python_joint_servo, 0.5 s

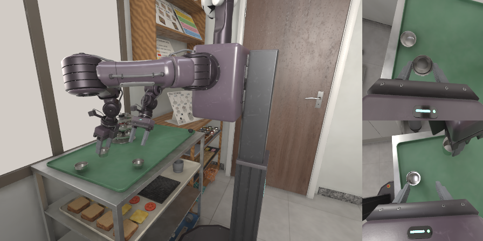R joints 92 16 -110 102 -40 0 -95, 414 118 116, 1 50 -87, 100 -2 0, 68. L joints 88 54 -103 109 -67 -23 -29, 510 239 108, 34 5 -94, 17 -99 1, 54. Torso joints 755. Base. Camera -169 769 464, 45 -85 -27, -88 -47 1
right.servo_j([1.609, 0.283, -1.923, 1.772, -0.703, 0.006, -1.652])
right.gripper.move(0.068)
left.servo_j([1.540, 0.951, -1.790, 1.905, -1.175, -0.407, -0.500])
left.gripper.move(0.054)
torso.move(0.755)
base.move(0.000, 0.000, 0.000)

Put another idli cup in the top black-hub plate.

right.servo_j([1.504, 0.177, -1.971, 1.715, -0.621, -0.049, -1.732])
left.servo_j([1.645, 0.631, -1.725, 1.715, -1.242, -0.244, -0.646])
left.gripper.move(0.049)
torso.move(0.753)
